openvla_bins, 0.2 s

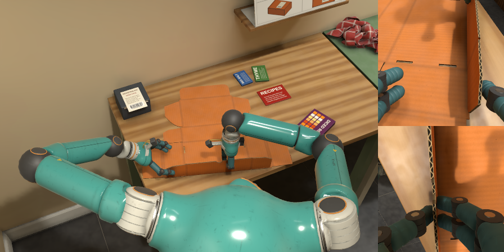R 139 127 1591, 0 61 79, -11 -79 61, 0, tips 0 -13 144, 12 1 145, -12 1 145. L -73 122 1603, 76 24 60, 20 80 -57, 84, tips 0 51 145, 12 -50 146, -12 -50 147. Base. Camera 1364, -2 -64 -77

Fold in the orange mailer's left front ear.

128 128 128 128 128 128 0 128 128 128 128 128 128 128 128 128 130 113 142 128 128 128 170 128 128 128 128 128 128 128 128 128 128 128 128
